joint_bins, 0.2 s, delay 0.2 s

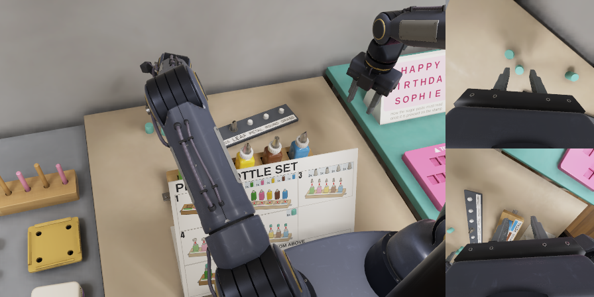R joints -31 30 -39 98 -2 57 57, 467 -228 232, 0 0 -100, -86 -51 0, 47. L joints 2 66 -1 57 -35 48 47, 682 243 71, 22 13 -97, 50 -87 0, 43. Torso joints 571. Base. Camera -137 352 951, 59 -21 -78, -28 -96 5

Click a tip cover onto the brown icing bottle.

128 128 128 128 128 128 128 109 128 128 128 128 128 128 128 99 128 128 128 128
